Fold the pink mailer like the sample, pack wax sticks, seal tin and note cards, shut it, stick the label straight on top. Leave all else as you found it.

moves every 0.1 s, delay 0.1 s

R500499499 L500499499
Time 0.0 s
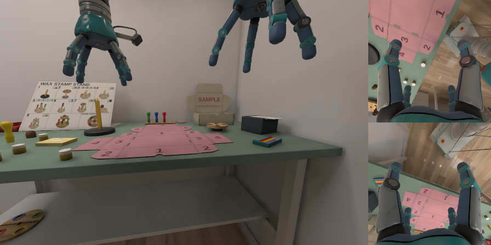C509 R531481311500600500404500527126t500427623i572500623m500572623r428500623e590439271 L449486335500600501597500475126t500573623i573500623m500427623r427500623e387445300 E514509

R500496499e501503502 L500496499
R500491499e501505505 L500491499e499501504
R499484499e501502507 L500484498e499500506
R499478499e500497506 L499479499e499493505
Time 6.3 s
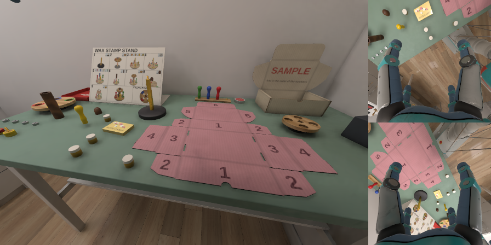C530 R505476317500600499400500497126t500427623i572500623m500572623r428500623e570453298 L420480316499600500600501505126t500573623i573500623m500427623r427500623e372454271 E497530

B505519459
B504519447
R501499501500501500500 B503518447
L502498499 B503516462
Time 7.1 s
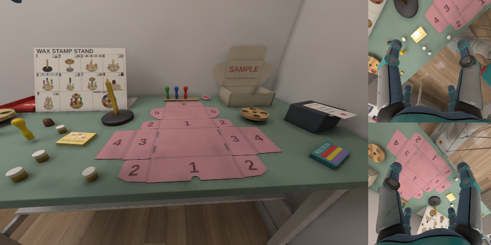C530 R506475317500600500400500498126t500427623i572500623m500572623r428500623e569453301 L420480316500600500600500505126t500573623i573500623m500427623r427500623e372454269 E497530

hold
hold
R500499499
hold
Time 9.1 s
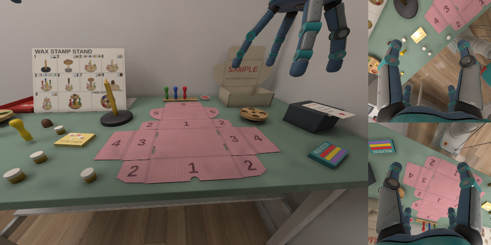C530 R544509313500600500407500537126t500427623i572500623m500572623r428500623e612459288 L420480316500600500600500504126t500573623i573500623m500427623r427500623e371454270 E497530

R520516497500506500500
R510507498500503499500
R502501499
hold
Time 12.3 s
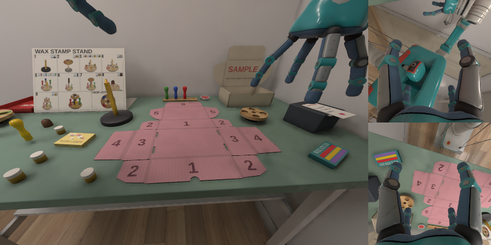C530 R553516312500600500411500546126t500427623i572500623m500572623r428500623e619462283 L477479296589524462545466583126t500573623i573500623m500427623r427500623e371468273 E497530

L514492537460471491500e497512499
L507499543461470493500e498508499
L502506546462470495500e500508500
L498512546464471497500e500505501
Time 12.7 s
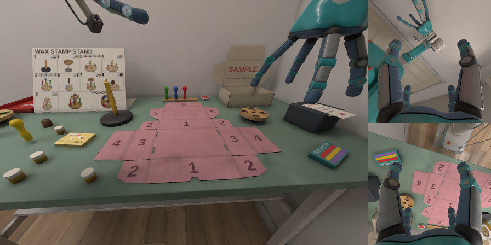C530 R553516312500600500411500546126t500427623i572500623m500572623r428500623e619462283 L484474310600499493507513599126t500573623i573500623m500427623r427500623e371472273 E497530

L494516544466471499500
L492522540467472501500
L490524534469474503500
L489527527470476505500e507498507
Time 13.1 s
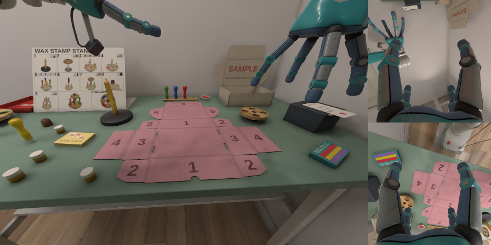C530 R553516312500600500411500546126t500427623i572500623m500572623r428500623e619462283 L483480331593504536469561573126t500573623i573500623m500427623r427500623e372473274 E497530

R500499499 L489528519471478507500e508501508
L488530510472480509500e508500508
L488530502474482511500e509496509
L489528494475485512500e509495509
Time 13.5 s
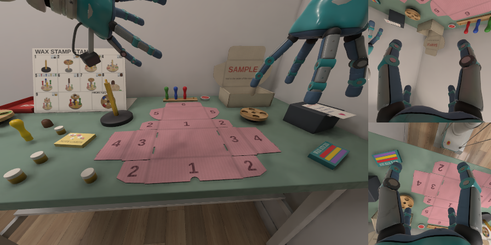C530 R553517312500600500411500546126t500427623i572500623m500572623r428500623e619462283 L477496343572537559443580519126t500573623i573500623m500427623r427500623e375473277 E497530

Re500500500 L489526488475487513500e510494509
L488522483477489514500e510493508
L488520477478491514500e510495507
Re500502500 L488517474479493514500e509494507
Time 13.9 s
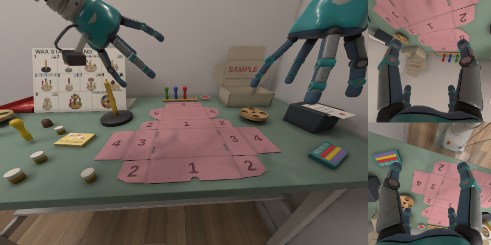C530 R553517312500600500411500546126t500427623i572500623m500572623r428500623e619463283 L471509338550570552429567478126t500573623i573500623m500427623r427500623e379470280 E497530

L487514472479494515500e509495507
L487508472481496514500e510495507
L488506472483497513500e507495505
L488503473485498513500e508494505
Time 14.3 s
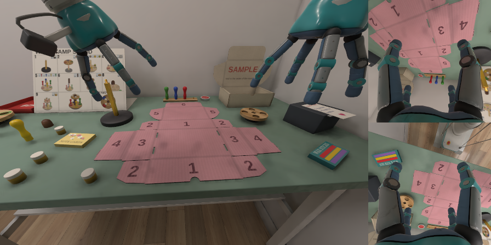C530 R553517312500600500411500546126t500427623i572500623m500572623r428500623e619463283 L465516326528591531421540454126t500573623i573500623m500427623r427500623e383468283 E497530

L489501475487499512500e506496504
L490498478488500510500e506498504
L491497481490500509500
L492497484492500508500
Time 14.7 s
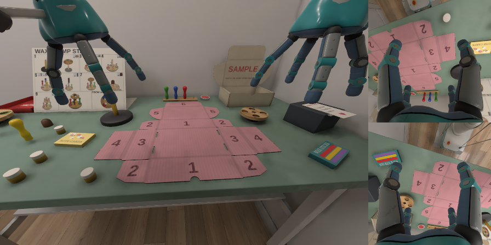C530 R553516312500600500411500546126t500427623i572500623m500572623r428500623e619462283 L460517315511599512417515447126t500573623i573500623m500427623r427500623e386466285 E497530

L494497487493501506500
L495497490495501504500
L497497493497500503500
hold
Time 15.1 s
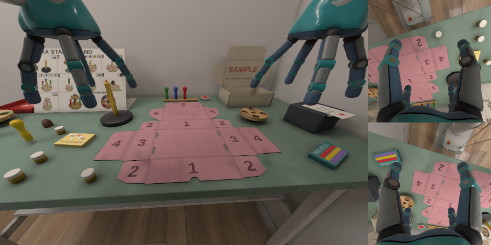C530 R553517312500600500411500546126t500427623i572500623m500572623r428500623e619463283 L457517310501600501415502447126t500573623i573500623m500427623r427500623e387465286 E497530

hold
hold
L499499499
hold
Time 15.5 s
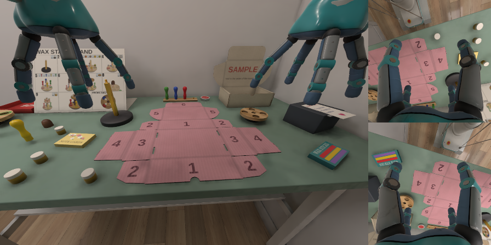C530 R553517312500600500411500546126t500427623i572500623m500572623r428500623e619463283 L456516309500600500416500446126t500573623i573500623m500427623r427500623e387464286 E497530

Li501500499r499500499
Li507500497r493500497
Li514500493r486500493
Li514500492r486500492
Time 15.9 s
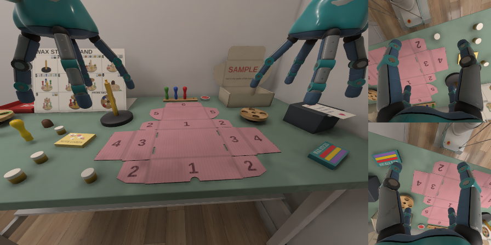C530 R553517312500600500411500546126t500427623i572500623m500572623r428500623e619463283 L456517309500600500416500446126t500573623i574500622m500427623r426500622e387464286 E497530

Li513500491r487500491
Li511500492r489500492
Li509500493r492500494
Lr495500496
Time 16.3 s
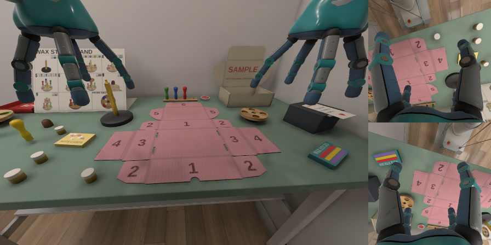C530 R553517312500600500411500546126t500427623i572500623m500572623r428500623e619463283 L456517309500600500416500446126t500573623i591500613m500427623r409500613e387464286 E497530

Lr497500498
R497501502t500508500i492500500m500492500r508500500 L501501504500502500500t500492500m500509500
R492505507500502500500t500512500i488500500m500488500r512500500 L501506512500504500500t500488500m500512500
R485511515500503500500t500511500i489500500m500489500r511500500 L501513522500507500500t500489500m500511500
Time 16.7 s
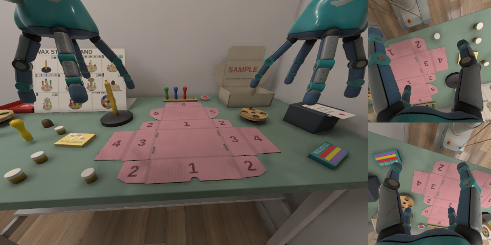C530 R553517312500600500411500546126t500429623i570500624m500570624r430500624e619463284 L456517310500600500415500447126t500571623i596500609m500429624r404500609e388465286 E497530

R478517522500504501500t500507501i489500502m500489502r511500502 L502519533500511500500t500491499m500510499
R474521526500506501500t500497500i499500500m500499500r501500500 L502522540500514500500t500494500m500511500
R473522528500506500500t500498499i500500499m500500499r500500499 L502523541500514500500t500495500m500511500
R472522528500506500500t500500499 L502523541500514499500t500495500m500512500
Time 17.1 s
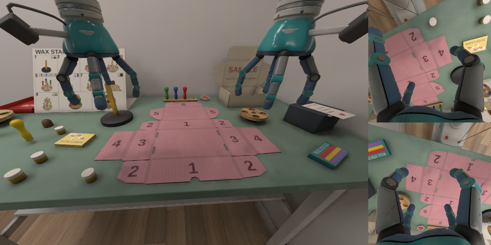C530 R544524321500600500415500552104t500440624i558500625m500558625r442500625e610468291 L457525323500600499408500461099t500557623i596500608m500444623r404500609e393470290 E497530

R472521527501506500500t500508501i489500501m500489501r511500501 L502523541501514499500t500493500m500512498
R472522527501506500500t500522500i469500498m500469498r531500498 L502524541501514500500t500492500m500512495
R473522528501506500500t500500499i502500500m500502500r498500500 L502523540501514500500t500492500m500512491
R473521528500505501500t500493499 L502520535501512500500t500492499m500512490
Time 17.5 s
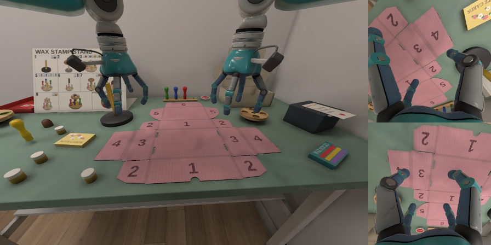C530 R534533333500600500419500559097t500443624i554500624m500554624r446500624e595475299 L458534339500600499402500478081t500551623i596500608m500457622r404500609e404477294 E497530

R473521527500505501500t500489499i518500499m500518499r482500499 L501515527501509500500t500493497m500511493
R476519523501505500500 L501508516501506500500t500491494m500510496
R482513517501504500500 L500502506t500489491m500510499
R490506510501503500500 Lt500488491m500506499
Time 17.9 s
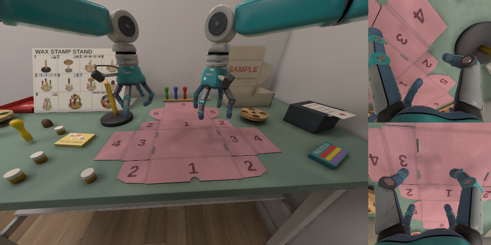C530 R521544346500600499425500566104t500441623i558500624m500558624r442500624e578482302 L459543354500600499400500495053t500539620i596500608m500473612r404500609e415482296 E497530

R496502503 Lt500490494m500504500
Lt500493497m500502500
Lt500495499
Lt500495500
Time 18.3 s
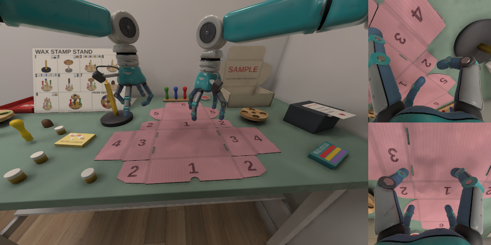C530 R518547349500600500426500568105t500441623i559500623m500559623r441500623e573483303 L459543354500600500400500496034t500526612i596500608m500479611r404500609e415482297 E497530

Lt500497500
Lt500496499i499500501m500504498r501500501
R501498499 L501497499t500498500i501500500m500501500r500500499
Lt500498499i499500501m500504498r501500500
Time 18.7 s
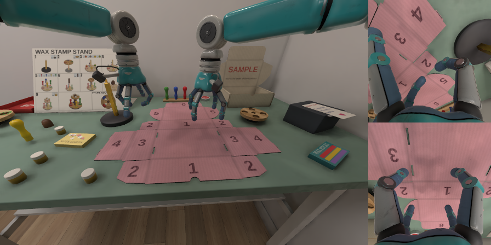C530 R518547349500600500426500568105t500441623i559500623m500559623r441500623e573483303 L459543354500600500400500496028t500521611i596500609m500480611r404500609e415482297 E497530

Lt500499500i501500500m500499500r499500499
hold
Li501500499m500498501
R500500499
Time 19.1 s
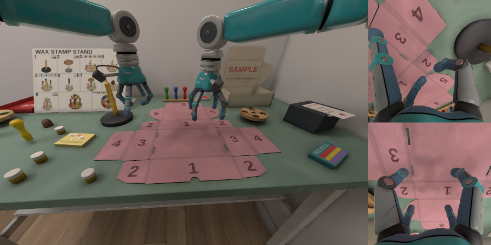C530 R519547349500600500426500568105t500441623i559500623m500559623r441500623e574483303 L459542354500600500400500496025t500519611i595500609m500482610r403500608e415482297 E497530

R500507499
R500516499
R500524499
R500528499
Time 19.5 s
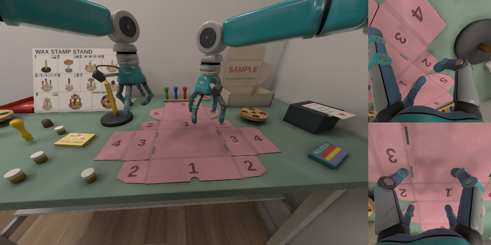C530 R519549349500600500426500568105t500441623i559500623m500559623r441500623e573485303 L459542354500600500400500496026t500519611i596500609m500481611r403500608e415482297 E497530

R500523499
R500514499
R500505500
R500501499
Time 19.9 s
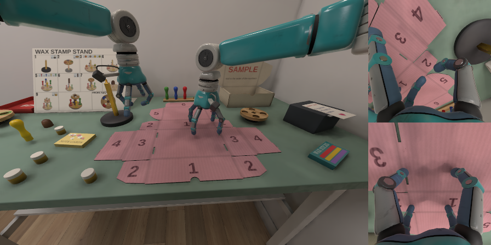C530 R519560349500600500426500568105t500441623i559500623m500559623r441500623e571491302 L459542354500600500400500496026t500519611i596500609m500481611r403500608e415482297 E497530

hold
R500498499
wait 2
R500500499
R500503499
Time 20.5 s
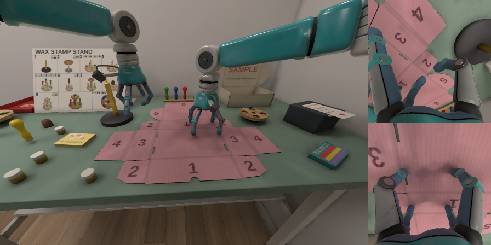C530 R519561349500600500426500568105t500441623i559500623m500559623r441500623e571491302 L459542354500600500400500496026t500519611i596500609m500481611r403500608e415482297 E497530

R500505499
R500505499
R500507499
R501510499
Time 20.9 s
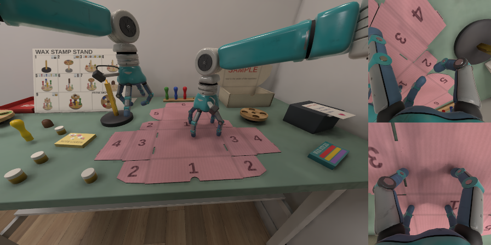C530 R519562350500600501427500568105t500441623i559500623m500559623r440500623e570492302 L459542354500600500400500496026t500519611i596500609m500481611r403500608e415482297 E497530

R500512499
R500515499
hold
Ri500500501
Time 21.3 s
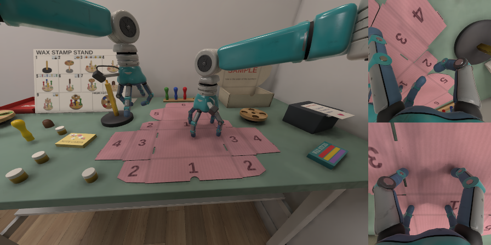C530 R519563350500600501427499568105t500441623i560500623m500559623r440500622e570493302 L459542354500600500400500496026t500519611i596500609m500481611r403500608e415482297 E497530

Rr501500501
hold
Rt500500501r501500502
R501516499 L500505501
